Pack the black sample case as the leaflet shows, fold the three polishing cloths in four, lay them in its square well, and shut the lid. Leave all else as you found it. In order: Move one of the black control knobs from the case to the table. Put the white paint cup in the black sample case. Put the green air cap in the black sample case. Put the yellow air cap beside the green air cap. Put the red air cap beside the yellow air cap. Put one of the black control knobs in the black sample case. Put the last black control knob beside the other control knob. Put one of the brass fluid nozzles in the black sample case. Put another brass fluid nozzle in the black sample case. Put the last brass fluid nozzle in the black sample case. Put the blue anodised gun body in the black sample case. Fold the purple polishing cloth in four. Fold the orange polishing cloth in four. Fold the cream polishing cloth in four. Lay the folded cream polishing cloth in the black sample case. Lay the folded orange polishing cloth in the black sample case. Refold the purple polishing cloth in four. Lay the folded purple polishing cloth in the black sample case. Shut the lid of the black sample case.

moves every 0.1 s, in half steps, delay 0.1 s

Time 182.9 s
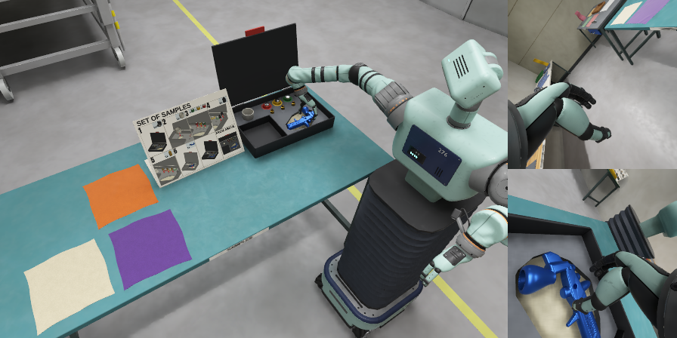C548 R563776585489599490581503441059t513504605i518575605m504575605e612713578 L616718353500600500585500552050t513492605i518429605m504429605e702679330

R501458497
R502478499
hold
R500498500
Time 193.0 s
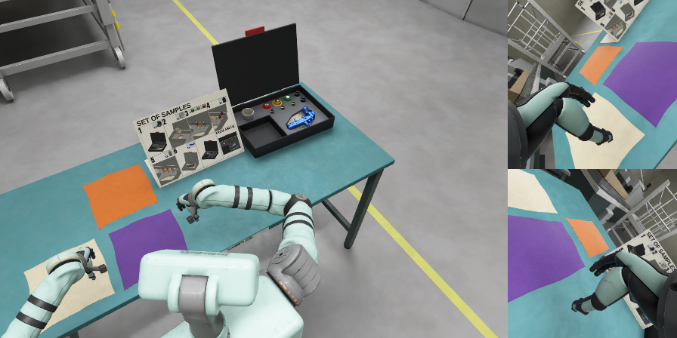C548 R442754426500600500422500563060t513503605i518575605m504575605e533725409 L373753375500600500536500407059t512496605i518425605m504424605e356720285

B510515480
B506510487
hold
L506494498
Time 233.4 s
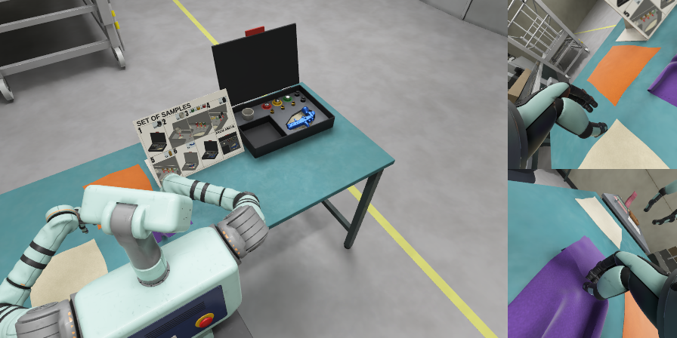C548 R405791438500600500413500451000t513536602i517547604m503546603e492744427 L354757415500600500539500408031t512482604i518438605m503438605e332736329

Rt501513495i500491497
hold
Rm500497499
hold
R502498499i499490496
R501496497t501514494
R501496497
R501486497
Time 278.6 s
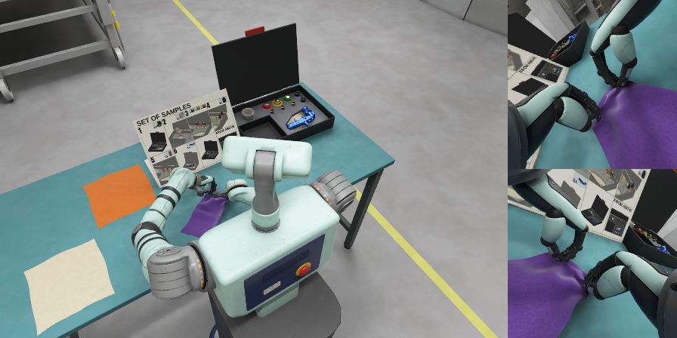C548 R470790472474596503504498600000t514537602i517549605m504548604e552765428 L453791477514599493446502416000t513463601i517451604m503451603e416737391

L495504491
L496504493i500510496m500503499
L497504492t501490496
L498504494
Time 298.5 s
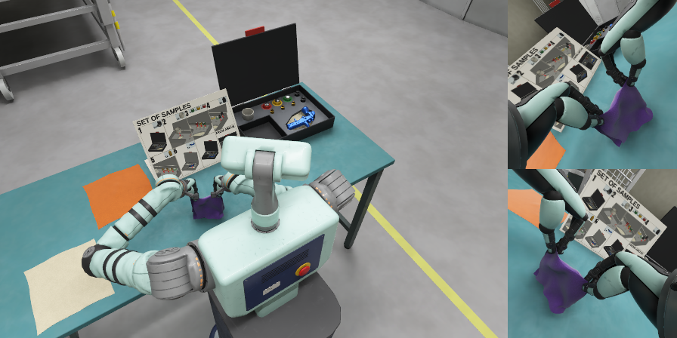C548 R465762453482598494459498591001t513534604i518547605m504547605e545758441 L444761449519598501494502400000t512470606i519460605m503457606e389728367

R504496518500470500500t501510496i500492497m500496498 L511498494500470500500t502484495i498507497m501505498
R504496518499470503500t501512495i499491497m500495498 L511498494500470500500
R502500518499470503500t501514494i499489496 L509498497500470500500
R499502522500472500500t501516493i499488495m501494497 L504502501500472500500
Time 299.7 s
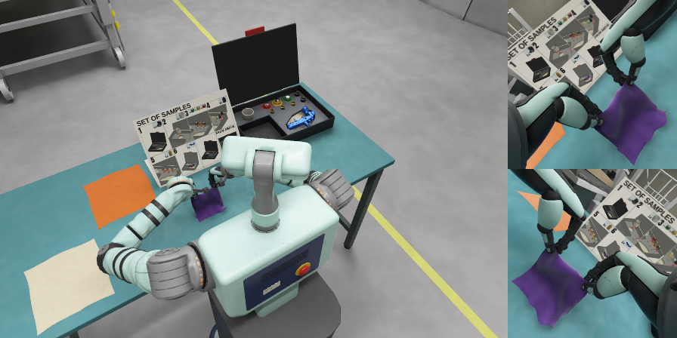C548 R459770469486598488430499572000t514534604i518547605m504546605e554748455 L441769458518598507528501404000t511470605i518458605m503457606e396735372

R484524527t500512495i499491496m500495498 L484524527t503481494i498511496
R484524527t501514495i499490496 L484524527t502478492i497512495m500508496
R484526527t501516493i499489495m500494497 L484524527t503476491i498514494
R485526526t501517493i499488495 L484524527t503474490i498515493m500509495
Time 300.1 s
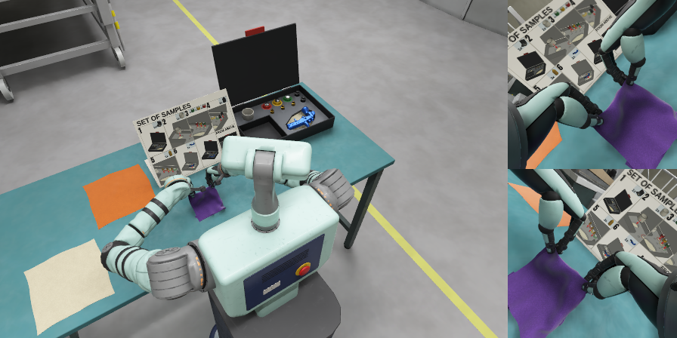C548 R455776476486598488430499572000t514534604i518547605m503546605e551748455 L437776465518598507528501404000t512470606i518458605m504457606e398735374

R485522526 L485524526t504472488i497516492m500510494
R485522526 L487524523
R488522521 L488522521
R490520516 L489520516m501510495
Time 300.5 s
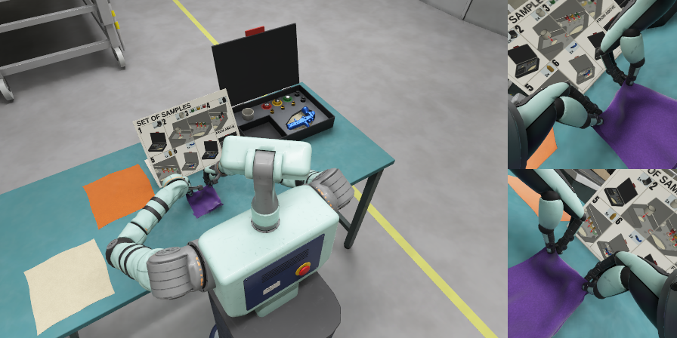C548 R452783482486598488430499572000t514534604i518547605m503546605e548747456 L433782471518598507528501404000t511469606i518458605m503457606e400736377

R494516513t501514494i499489496m501495498 L491516511t504475490i498515493m502509496
R495512510t500508497i499493498m501497499 L494512508t503482494i499511496m502507497
R496508506t500507498i500494498 L496508506t503484495i499509496m502506497
R499504503i500494498 L497504505
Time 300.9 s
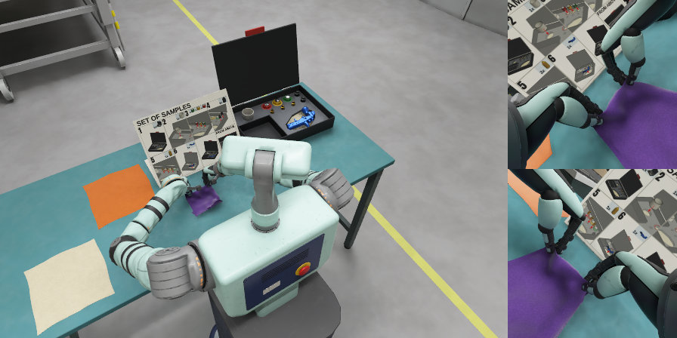C548 R450787485485598488430499572000t514534604i517547605m504546605e545747456 L432786474518598507528501404000t512470606i519458605m504457607e402737379

R500500500
hold
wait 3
R499496498 L501498496
hold
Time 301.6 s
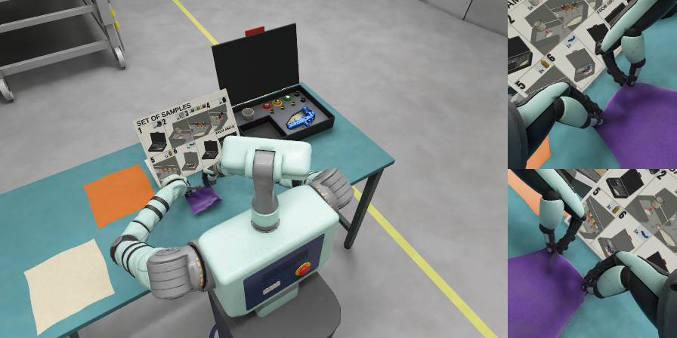C548 R449787485485598488430498572000t514534604i518547606m504546605e545747456 L431787474518598507528502404000t512470606i519458606m504457607e403737379

hold
hold
R500496500t500506498i499495498 L498496501t502485495i498508497m500505497
R499496503t499502499i499497499m500499499 L497494503t501489497i499504498m500503498
R499494503t499493500i500505500m500507500 L499492503t501500499i499495500m500495499
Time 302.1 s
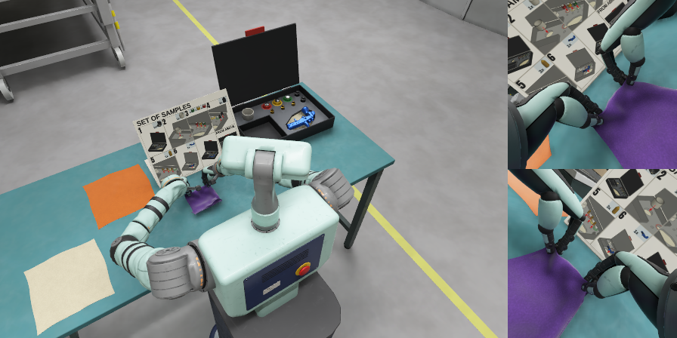C548 R449787486485598488430498572000t514534604i518547605m504546605e544747456 L431787474518598507528502404000t512469606i518457606m503456606e403737379

R499488503t499496500i500502500m500503500 L499488503t501497499i500498500m500499499
R498478501t499491500i500508500m500507500 L499478503t501503499i499493500m500494499
R500468500t500497500i500503500m500502500 L500470500t501500499i500497499m500498499
R502462499t500493500i500507500m500507500 L499464496t501506499i499493499m500493500
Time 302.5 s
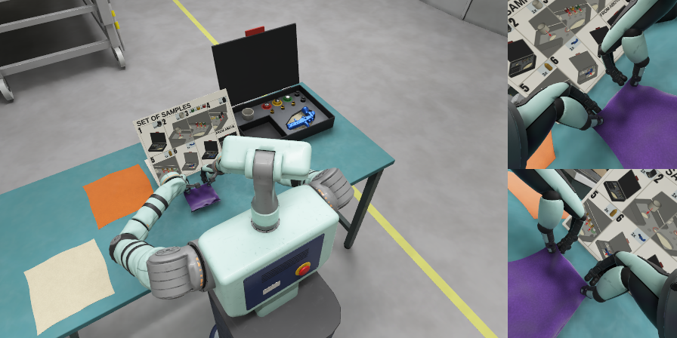C548 R448784486485598488430498572012t513527604i518552605m504552605e544746456 L430783475518598507528502404005t512470605i518452606m503452605e402736380

R504458501t500498500i500502500m500502500 L494458494t500502500i500498500m500498500
R509454503503504497500t500493500i500507500m500507500 L488454489497496505500t500507500i500494500m500494500
R514452504506506492500t500498500i500502500m500502500 L478452484495492510500t500503500i500497500m500497500
R517450507507506489500t500494500i500506500m500506500 L473452482496492512500t500508500i500492500m500492500
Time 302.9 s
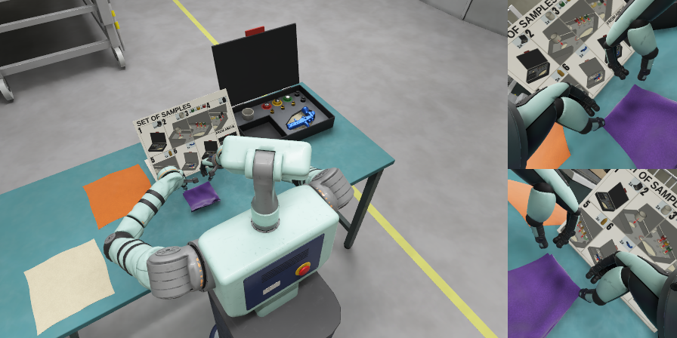C548 R450775487487599490432498573023t513522604i518558605m504557605e544744459 L428775474515599506531501405015t513475604i518447605m503446605e399732380

R518448509507506489500t500498500i500501500m500502500e496474520 L468450481496492512500t500502500i500498500m500498500
R518450509507506489500t500495500i500504500m500504500 L468450481493492511500t500507500i500494500m500494500
R516450510507506489500t500497500i500502500m500502500 L469452483493492511500t500503500i500498500m500498500e480464502
R516456510508506491500t500497500i500503500m500503500 L472456484495492510500t500506500i500495500m500495500
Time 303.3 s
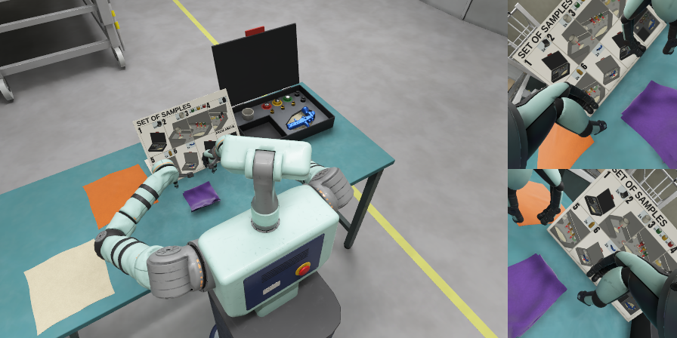C548 R454765490494600496435500576031t512518604i518561605m504561605e544739462 L421764470506600503536500407027t513480604i518441605m503441605e395727379

R513462506506506492500t500498500 L479462486497492509500i500496500
R509472503503504495500 L484472489496494508500
R507480502503502497500 L491482492
R504488501 L496488495
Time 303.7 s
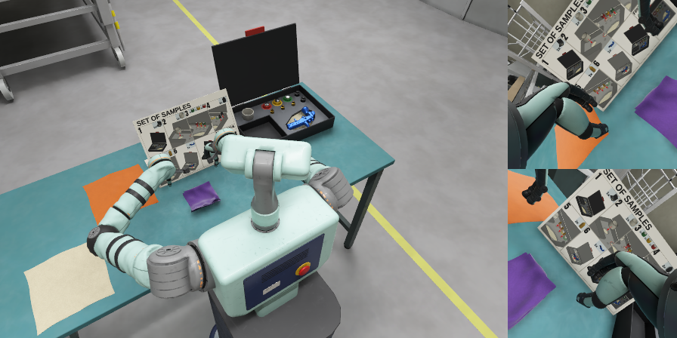C548 R457758492499600500438500579035t512515604i518563605m504564605e543736465 L416758467500600500541500409035t513485604i518436605m503437605e392721379

hold
hold
hold
B500503500
B501511500
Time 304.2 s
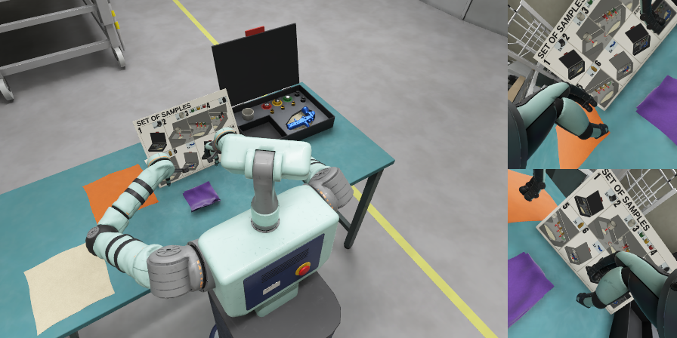C548 R457757492500600500438499579036t512515604i518564605m504564605e543735465 L415757467500600500541500409036t512485604i518436605m503437605e391720378

B501523499
L492498494500500500500 B502535499
B503545499
B503553498
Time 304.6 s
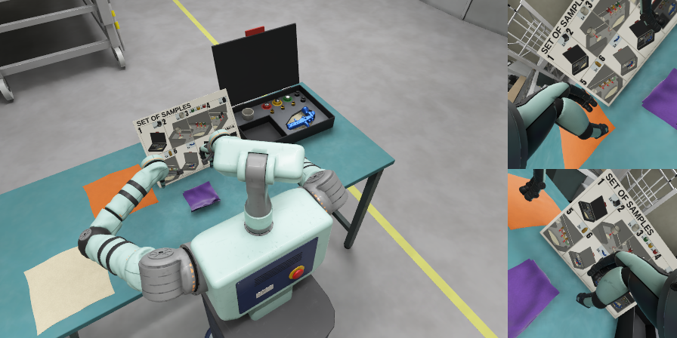C548 R450757488499600500438499579036t512515604i518564605m504564605e534735461 L408757463499600500541500409036t513485604i518436605m503437605e383720374

B503559498
B504562498
B504562498
B504560498
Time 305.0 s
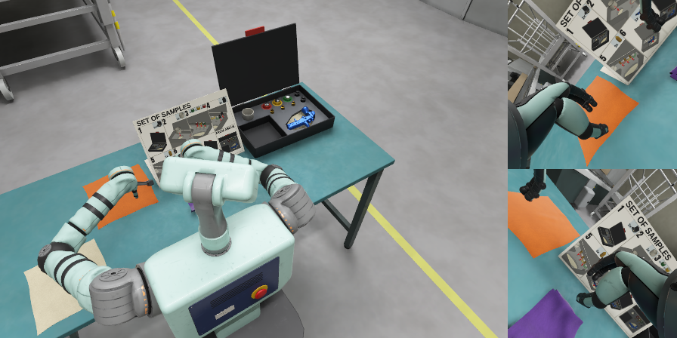C548 R429757477500600500439499579036t512515604i518564605m504564605e512735448 L388757452500600500540500408036t513485604i518436605m503437605e360720363

B503556498
B503550499
B502541499
L507496502 B502530499
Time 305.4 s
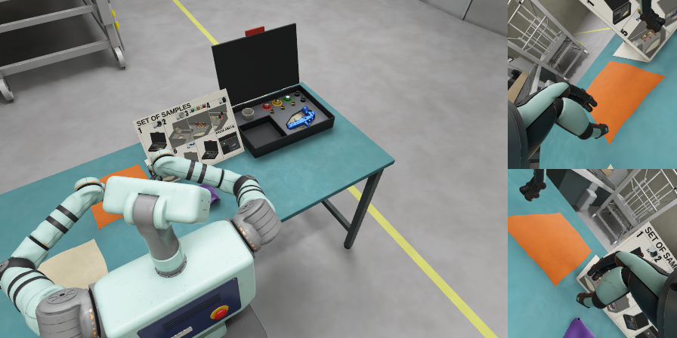C548 R407757465500600500439500580036t512515604i518564605m504564605e491735437 L365757441500600500540500408036t513485604i518436605m503437605e338720352

B501519499
hold
hold
hold
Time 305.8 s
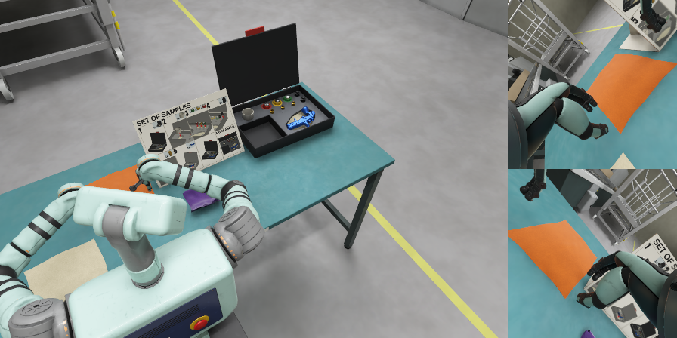C548 R397757460500600500440500580036t512515604i518564605m504564605e483735432 L355757436500600500539500408036t513485604i518436605m503437605e330720349

hold
hold
hold
hold
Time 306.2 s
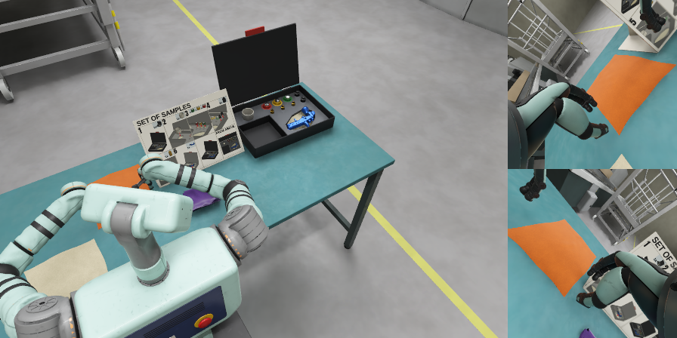C548 R398757460499600500440499580036t512515604i518564605m504564605e483735432 L356757436500600500539500408036t513485604i518436605m503437605e330720348

hold
hold
R504498499 L504498499
R501510497e495518497 L501510497e503520503
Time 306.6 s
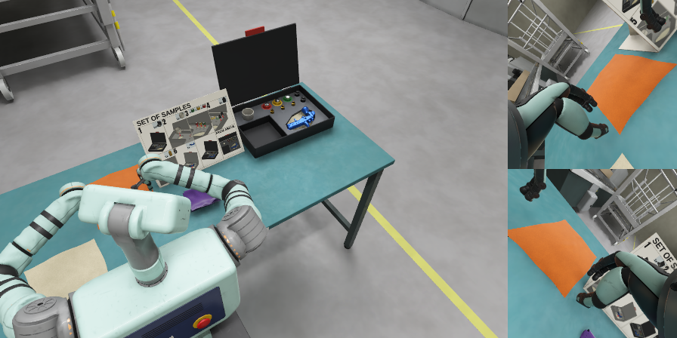C548 R398757460500600500440499580036t512515604i518564605m504564605e483735432 L356757436500600500539500408036t513485604i518436605m503437605e330720348

R499526498e492540496 L499526498e503544503
R500542500e491556497 L499542498e502558506
R500550500500500500500e492562494 L500550500e501564504
R499546498e492560496 L502548499500500500500e502562506
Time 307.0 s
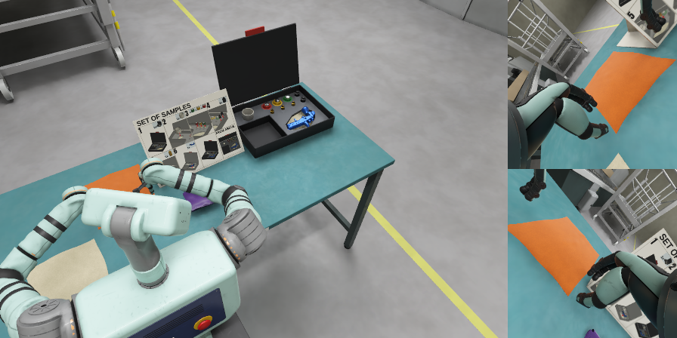C548 R398763460500600500440500580036t512515604i518564605m504564605e482743431 L356763436500600500539500408036t513485604i518436605m503437605e331728348

R501538497500500500500e491556499 L504538499e500554506
R503534497e491554499 L501532497500500500500e498552507
R501530497e490554501 L501530496e498552507
R501522497e486554503 L501524497e495550510
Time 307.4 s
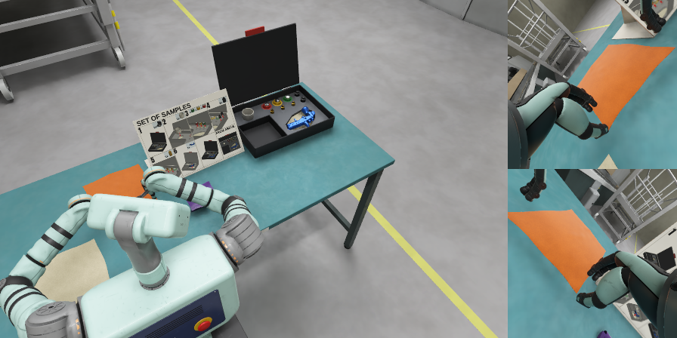C548 R398774460500600500440500580036t512515604i518564605m504564605e481756431 L355774436500600499539499408036t513485604i518436605m503437605e330741349

Re485542499 Le497536509
hold
L503494497
hold
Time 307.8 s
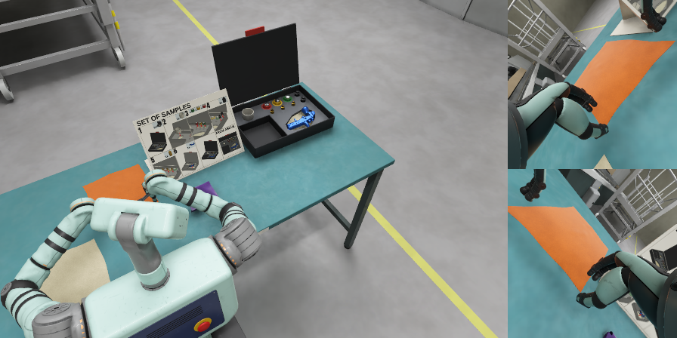C548 R397777460500600500440500580036t512515604i518564605m504564605e478765431 L355777436500600499539499408036t513485604i518436605m503437605e329749351

L503498497
hold
R488502515 L490502514
R472506537 L477508537
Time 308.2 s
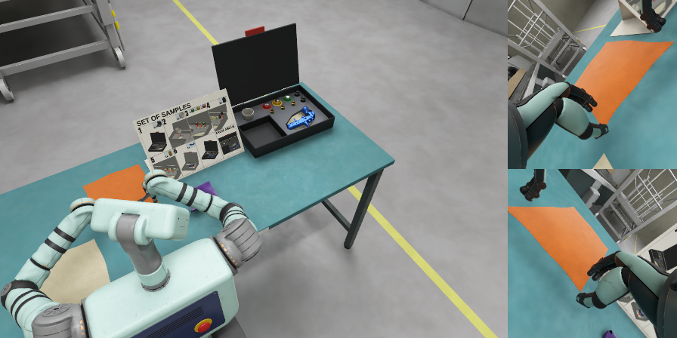C548 R398777460500600500440500580036t512515604i518564605m504564605e479765430 L356777436500600499539499408036t513485604i518436605m503437605e330749350

R462510551502502499500 L466510551503502501500
R459510554 L464510552
R459508554 L464508552
R461508553 L464508552
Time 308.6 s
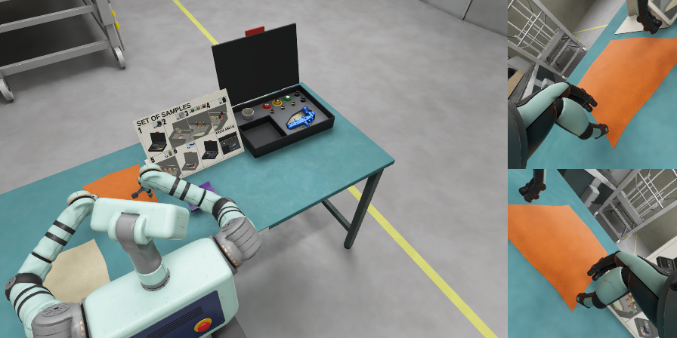C548 R391779469501600500440500580036t512515604i518564605m504564605e472759433 L350779445500600500539500408036t512485604i518436605m503437605e332747355

R462508551 L466508551502502499500
R464508550503502501500 L470508548
R468508544 L472508543
R475508538 L477510537
